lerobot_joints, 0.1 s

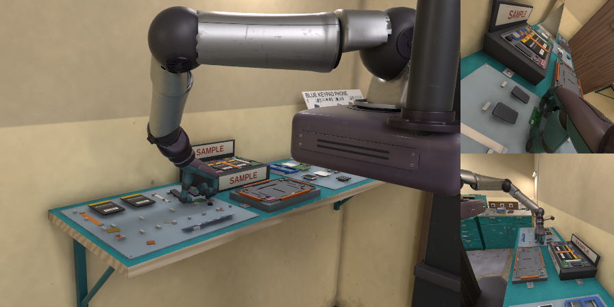R joints -50 90 -57 81 40 50 93, 548 11 -4, 0 0 -100, -9 -100 0, 27, tips 16 17 107, 16 76 107, 6 43 74, -10 41 66, -22 39 60. Torso joints 822. Base. Camera -255 677 355, 70 -68 -21, -69 -72 3
{"j1.pos": -50.0, "j2.pos": 90.3, "j3.pos": -57.2, "j4.pos": 80.9, "j5.pos": 39.5, "j6.pos": 50.4, "j7.pos": 92.9, "grip.pos": 29, "thumb_x.pos": 16.1, "thumb_y.pos": 17.4, "thumb_z.pos": 106.6, "index_x.pos": 16.4, "index_y.pos": 76.2, "index_z.pos": 107.0, "middle_x.pos": 6.4, "middle_y.pos": 43.4, "middle_z.pos": 74.1, "ring_x.pos": -9.9, "ring_y.pos": 40.5, "ring_z.pos": 65.6, "little_x.pos": -21.6, "little_y.pos": 39.2, "little_z.pos": 59.7, "t1.pos": 822.4, "forward.pos": 0.0, "left.pos": 0.0, "turn_left.pos": 0.0}

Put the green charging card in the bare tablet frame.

{"j1.pos": -50.1, "j2.pos": 90.5, "j3.pos": -57.1, "j4.pos": 80.9, "j5.pos": 39.6, "j6.pos": 50.4, "j7.pos": 93.0, "grip.pos": 21, "thumb_x.pos": 17.1, "thumb_y.pos": 22.3, "thumb_z.pos": 106.6, "index_x.pos": 16.5, "index_y.pos": 71.2, "index_z.pos": 108.1, "middle_x.pos": 6.4, "middle_y.pos": 43.3, "middle_z.pos": 73.2, "ring_x.pos": -9.9, "ring_y.pos": 40.5, "ring_z.pos": 65.7, "little_x.pos": -21.4, "little_y.pos": 38.7, "little_z.pos": 59.0, "t1.pos": 822.1, "forward.pos": 0.0, "left.pos": 0.1, "turn_left.pos": 0.0}
